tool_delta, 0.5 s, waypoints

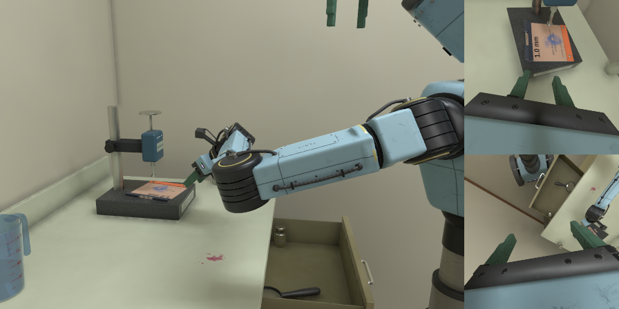R 297 -78 1052, 0 100 0, -81 0 -59, 110. L -109 360 1065, -60 68 42, 58 0 82, 45. Camera 619, 0 26 97, 100 0 0

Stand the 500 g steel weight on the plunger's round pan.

R500500500 L366611415454535531504
